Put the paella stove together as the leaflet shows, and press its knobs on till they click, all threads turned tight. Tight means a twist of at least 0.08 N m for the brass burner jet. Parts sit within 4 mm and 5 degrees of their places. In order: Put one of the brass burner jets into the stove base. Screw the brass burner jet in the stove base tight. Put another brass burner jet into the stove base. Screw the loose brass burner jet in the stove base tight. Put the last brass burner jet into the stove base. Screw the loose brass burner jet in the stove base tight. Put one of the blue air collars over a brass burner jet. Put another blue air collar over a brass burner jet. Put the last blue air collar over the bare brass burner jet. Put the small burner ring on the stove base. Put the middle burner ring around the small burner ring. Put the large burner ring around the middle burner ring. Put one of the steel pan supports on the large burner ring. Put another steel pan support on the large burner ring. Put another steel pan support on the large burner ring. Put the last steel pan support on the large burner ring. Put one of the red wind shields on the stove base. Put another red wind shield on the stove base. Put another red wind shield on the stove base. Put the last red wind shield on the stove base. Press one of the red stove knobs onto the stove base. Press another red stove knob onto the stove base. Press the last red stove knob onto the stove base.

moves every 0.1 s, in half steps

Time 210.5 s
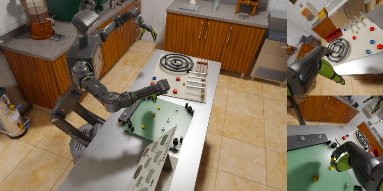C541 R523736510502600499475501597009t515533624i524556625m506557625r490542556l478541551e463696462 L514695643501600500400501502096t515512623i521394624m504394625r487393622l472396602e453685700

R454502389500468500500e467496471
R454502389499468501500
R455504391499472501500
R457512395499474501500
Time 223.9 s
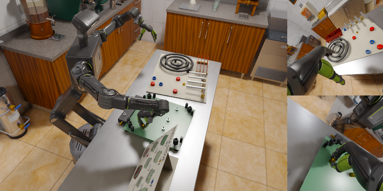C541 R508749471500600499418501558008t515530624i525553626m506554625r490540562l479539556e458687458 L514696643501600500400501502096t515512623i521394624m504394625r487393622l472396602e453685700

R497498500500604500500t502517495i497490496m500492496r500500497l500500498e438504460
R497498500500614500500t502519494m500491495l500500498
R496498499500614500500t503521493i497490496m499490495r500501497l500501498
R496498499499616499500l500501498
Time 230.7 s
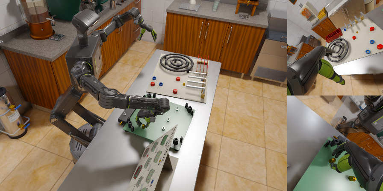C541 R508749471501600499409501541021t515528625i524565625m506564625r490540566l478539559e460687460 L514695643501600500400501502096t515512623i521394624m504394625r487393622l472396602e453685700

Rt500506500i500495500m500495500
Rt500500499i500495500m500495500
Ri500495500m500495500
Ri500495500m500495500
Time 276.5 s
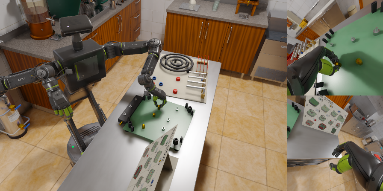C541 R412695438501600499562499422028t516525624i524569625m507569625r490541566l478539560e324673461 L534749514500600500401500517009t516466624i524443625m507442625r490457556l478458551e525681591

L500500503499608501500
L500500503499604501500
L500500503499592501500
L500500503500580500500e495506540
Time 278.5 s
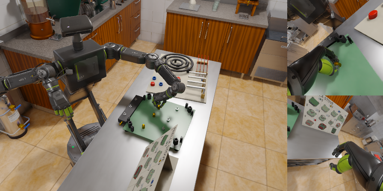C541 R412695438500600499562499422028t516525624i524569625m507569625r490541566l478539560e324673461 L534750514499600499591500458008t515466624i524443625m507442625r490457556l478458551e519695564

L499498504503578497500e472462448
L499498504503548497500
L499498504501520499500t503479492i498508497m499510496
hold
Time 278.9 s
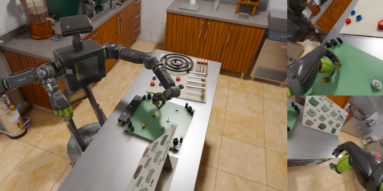C541 R412695438500600499562499422028t516525624i524569625m507569625r490541566l478539560e324673461 L534750514499600501568501427008t515466624i524443625m507442625r490457556l478458551e516690557

hold
L500498503499498499500t502482494i499507498m499507497
L500498503500492500500t501492498i500503499m500503499e496498493
L500498506500470500500t500501500i500499500m500499500e503500503
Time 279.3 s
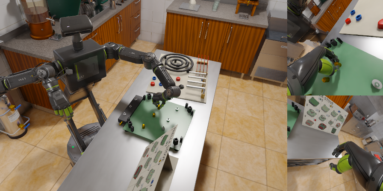C541 R412695438500600499562499422028t516525624i524569625m507569625r490541566l478539560e324673461 L534749514498600500570501428009t515466624i524443625m506442625r490457556l478458551e516690557

L499498504500444497500t500503500i499497500m501497500
L502500504500418497500t500504500i500495500m500495500
L502500504500402497500t501506500i500492500m500492500r500501504l501502502e531500566
L502498504500394500500i500493500l500501503
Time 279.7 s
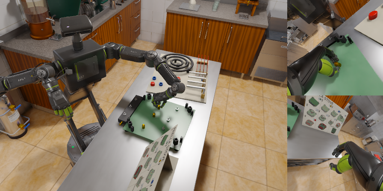C541 R412695438500600499562499422028t516525624i524569625m507569625r490541566l478539560e324673461 L534750514500600500597500476019t515471625i524437625m506437625r490458557l478458552e520690566

L500496503500392500500t500502500i500496500r500502507l501502505e530486601
L500498503499392499500m500499500l500501504
L500498503499392499500r500499503
L500496503499392499500r500500502l500500502e507482612
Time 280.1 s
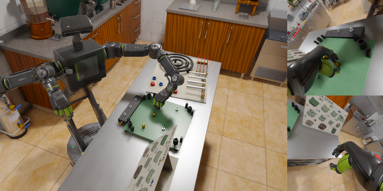C541 R412695438500600499562499422028t516525624i524569625m507569625r490541566l478539560e324673461 L534750514500600501585499553025t515473625i524433625m506433625r490459563l478460557e526688589

L499496501499394499500r500500502
L499498501499402499500r500501502l501500502e493472577
L499498501499412499500
L499498501499422499500
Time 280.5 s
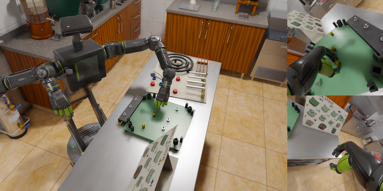C541 R412695438500600499562499422028t516525624i524569625m507569625r490541566l478539560e324673461 L534750514500600501529499596025t515473625i524433625m506433625r490459565l479460559e525682606

L497498500497432500500e488456519
L496498502497442500500e489456503
L497496503500444500500e493474502
L497498503500442500500e499494501
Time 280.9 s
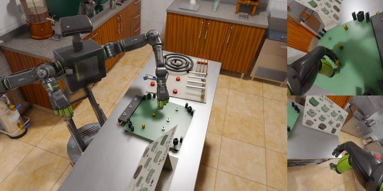C541 R412695438500600499562499422028t516525624i524569625m507569625r490541566l478539560e324673461 L534749514500600500483500599025t515473625i524433625m506433625r490460566l479460559e523674608

L499498501500440500500e503510500
L500498500500440500500e507524493
L500498500500434500500e510532484
L500498500500418500500e512536464
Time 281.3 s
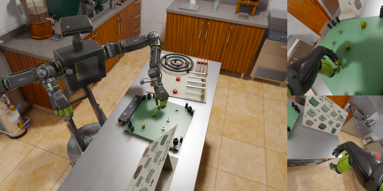C541 R412695438500600499562499422028t516525624i524569625m507569625r490541566l478539560e324673461 L534750514499600500441499581025t515473625i524433625m506433625r490460566l479460559e524678607

L499498499499402499500
L499498499500394497500
L497496500501392499500e495484398
L499498501501390501500
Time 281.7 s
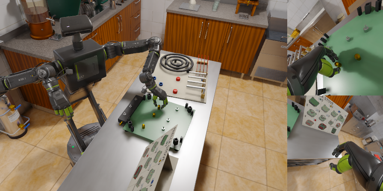C541 R412695438500600499562499422028t516525624i524569625m507569625r490541566l478539560e324673461 L534749514500600499402500518025t515473625i524433625m506433625r490460566l479460559e525680591

L499498501503392500500e484496398
L497500503503394500500e478498401
L497498503501392499500
L497498503500390500500e477516423
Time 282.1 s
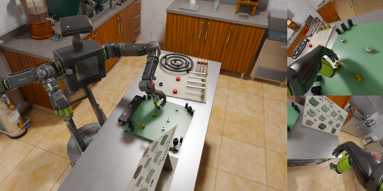C541 R412695438500600499562499422028t516525624i524569625m507569625r490541566l478539560e324673461 L534749514501600500418500442025t515473625i524433625m506433625r490460566l479460559e521680572

L499498501501396501500e473504433
L499498501501412501500e473494444
L499496501500430500500e479496461
L500496503500462500500
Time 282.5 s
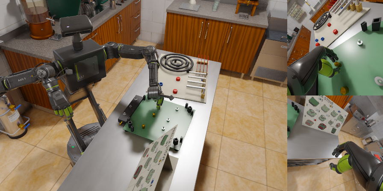C541 R412695438500600499562499422028t516525624i524569625m507569625r490541566l478539560e324673461 L534749514500600500472500404025t515473625i524433625m506433625r490460566l479460559e516680560

L500498503500488500500
hold
hold
Lt500494500i500504500m500505500
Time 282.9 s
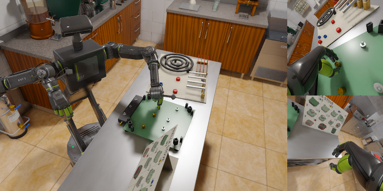C541 R412695438500600499562499422028t516525624i524569625m507569625r490541566l478539560e324673461 L534749514500600500477500403025t515473625i524433625m506433625r490460566l479460559e516680559

hold
Li500504500m500505500
Li500505500m500506500
L502498504t500500499m500505500
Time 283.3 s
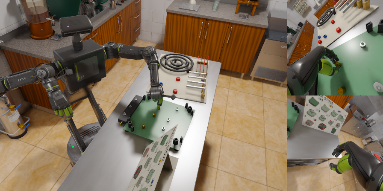C541 R412695438500600499562499422028t516525624i524569625m507569625r490541566l478539560e324673461 L534749514500600500477500403014t515469625i524439625m506440626r490460566l479460559e516680559

Li500505500m500506500
Li500505500m500501500
Li500505500m500500499
Lt500496499i499501499m500504498
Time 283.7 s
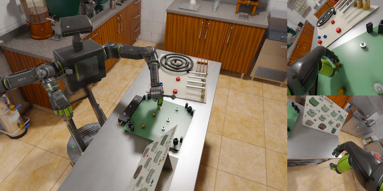C541 R412695438500600499562499422028t516525624i524569625m507569625r490541566l478539560e324673461 L534749514500600500477500403013t515470624i524443626m506442626r490460566l479460559e516680560

Lt501489497i498504498m499507497r500500498l500500499
L499498501499506499500t501488497r500500497l500500497
L499498501499532499500t502487497i499505498m499507497l501500497
L500498503500560500500t501487497i499506498m500508497r500500497
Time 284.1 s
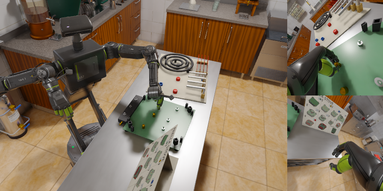C541 R412695438500600499562499422028t516525624i524569625m507569625r490541566l478539560e324673461 L534749514501600500462500408010t516468624i524442625m506444625r490460563l479460556e516680561

L500498503500584500500t501487496i499507497r500500497l501499498e509470537
L500498503499598501500t500485495i498509497l500500498
L500498503499606501500t499483494m500508496r500500497l500500498
L500498503500606500500t499483494i498510497l500500498
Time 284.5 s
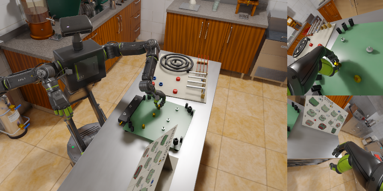C541 R412695438500600499562499422028t516525624i524569625m507569625r490541566l478539560e324673461 L534749514500600500409500458008t517467624i523443625m506445625r490460560l479460554e519674572

L500500503500606500500r500499497l500499498
L500498503500606500500t498483494i498510496l500499498
L500498503500606500500
L499500501500606500500r500499499l500499499e515536603
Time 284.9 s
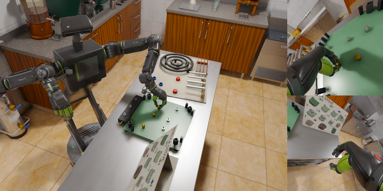C541 R412695438500600499562499422028t516525624i524569625m507569625r490541566l478539560e324673461 L534749514500600500406500535008t517467624i523443625m506444625r490459557l478459552e524675591

L499498504499602501500
L499498504499596501500
L499500504500586500500t497484494r500499499
L499500504501576501500
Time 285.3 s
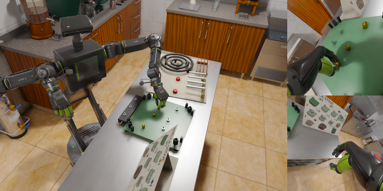C541 R412695438500600499562499422028t516525624i524569625m507569625r490541566l478539560e324673461 L534749514501600500450500586008t516466624i523442625m506444625r490458556l478458551e524681608

L499500504500570503500
L500500503500566503500
L500498503500564503500e504530501
L500498503500566503500e507546493
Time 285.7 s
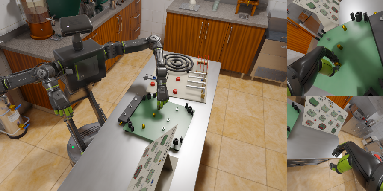C541 R412695438500600499562499422028t516525624i524569625m507569625r490541566l478539560e324673461 L534750514501600500497500600008t516466624i523442625m506444625r490458556l478458551e525685611

L500498503500570503500
L499498504500578503500
L499498504500582503500
L500498503500592503500
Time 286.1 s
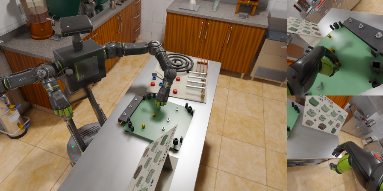C541 R412695438500600499562499422028t516525624i524569625m507569625r490541566l478539560e324673461 L534750514501600500553499585008t516466623i523442625m506443625r490458556l478458551e526692605

L500498503501602501500
L500498503501606501500e496508388
L500498503501606501500
L500498503501608501500t497485495
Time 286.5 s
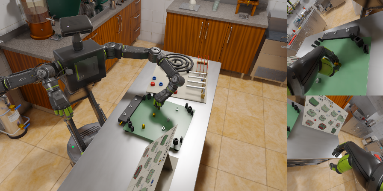C541 R412695438500600499562499422028t516525624i524569625m507569625r490541566l478539560e324673461 L534750514501600499597499522008t516466623i523442625m506443625r490458556l478458551e525695584

L500498503503608503500e468502380
L500498503504608501500
Re499498501 L500498503503606500500e463488409
L499498504503592500500e467474433
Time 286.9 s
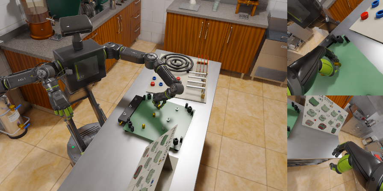C541 R412695438500600499562499422028t516525624i524569625m507569625r490541566l478539560e324673461 L534750514500600499585499447008t515466624i523443625m506443625r490458556l478458551e519694563

L500496503503572500500e474472452
L500496503501542501500
hold
hold
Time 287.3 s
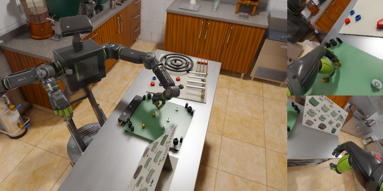C541 R412695438500600499562499422028t516525624i524569625m507569625r490541566l478539560e324673461 L534750514500600500568500427009t514466624i523443625m506443625r490458556l478458551e516690558

hold
L500498503t499488496i499507497m500507497
L500498503500492500500t499496499i500502499m500503499
L500498503500470500500t500501500i500499500m500499500
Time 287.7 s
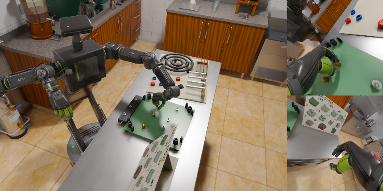C541 R412695438500600499562499422028t516525624i524569625m507569625r490541566l478539560e324673462 L534750514500600500571500430010t514467624i524442625m507442626r490458556l478458551e516690558

L500498503500444500500t500503500i499497500m500497500e510506518
L499498504500418500500t500505500i500495500m500496500
L499498504500398500500t501507500i500492500m500491499r500500503l501502502e531502569
L499498504500390503500t501504500i500493500m500491499r500501504l500501503
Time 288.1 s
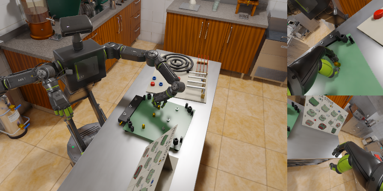C541 R412695438500600499562499422028t516525624i524569625m507569625r490541566l478539560e324673461 L534750514501600500599499484023t514473624i524435625m507435625r490458558l478459552e521691567

L497496503500390503500t501501500i500496500m500495499r500502507l500502506e529490600
L497496503499390501500m500499500r500501504
L496496502499390501500m500502500r500500503l500500503
L497496500500388503500r500500502l501500502e506484606
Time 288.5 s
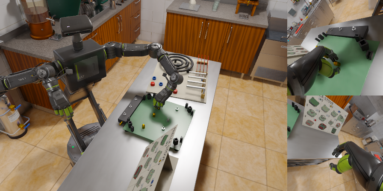C541 R412695438500600499562499422028t516525624i524569625m507569625r490541566l478539560e324673462 L534750514502600501580498560026t515473624i524433625m507432625r490459563l478460557e526689590

L497494500499392504500
L497496500497402503500r500500502
L497496500499412501500r500500502l500500501e491474558
L497496500499420501500
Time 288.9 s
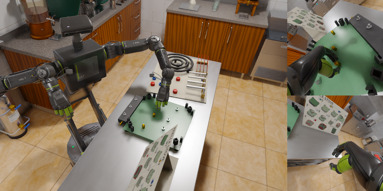C541 R412695438500600499562499422028t516525624i524569625m507569625r490541566l478539560e324673461 L534750514500600501523499597025t515473624i524433625m507433625r490459566l479461559e525684606

L497496500499430501500
L497498503500438500500
L497498503500440500500e496484504
L497498500500438500500e500502503
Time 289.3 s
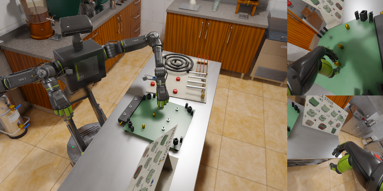C541 R412695438500600499562499422028t516525624i524569625m507569625r490541566l478539560e324673461 L534750514499600500477499597025t515473624i524433625m507433625r490459566l479461559e523678610

L499500501500434500500e504518498
L500498500499432499500e507528490
L500498500499424499500e508526474
L500498500500408500500
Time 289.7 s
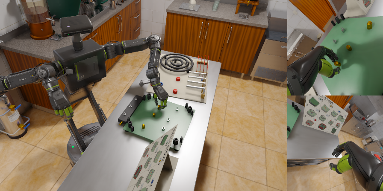C541 R412695438500600499562499422028t516525624i524569625m507569625r490541566l478539560e324673461 L534750514499600500430500571025t515473624i524433625m507433625r490459566l479461559e525683608

L500496500501396499500
L499496499501392499500
L499498499501392499500
L499498501501392499500e486486393
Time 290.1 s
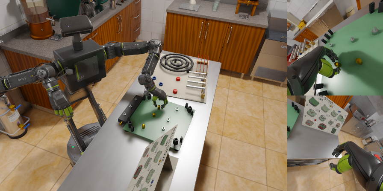C541 R412695438500600499562499422028t516525624i524569625m507569625r490541566l478539560e324673461 L534750514500600499400500500025t515473624i524433625m507433625r490459566l479461559e525683589

L497498503503394500500
L500496503500392500500e480502411
L497500503501392501500e476506416
L497498503501392501500e470492421
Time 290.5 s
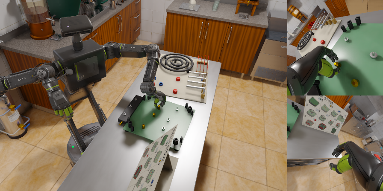C541 R412695438500600499562499422028t516525624i524569625m507569625r490541566l478539560e324673461 L534750514500600500431500428025t515473624i524433625m507433625r490459566l479461559e521682571

L499498501501402501500e472494434
L501496501501418499500e475494451
L500498503500442500500e482496466
L500496503500474500500
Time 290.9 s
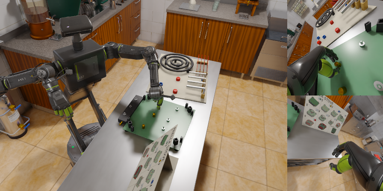C541 R412695438500600499562499422028t516525624i524569625m507569625r490541566l478539560e324673462 L534750514500600500477500403025t515473624i524433625m507433625r490459566l479461559e516680560

hold
hold
hold
Lt500497500i500504500m500504500
hold
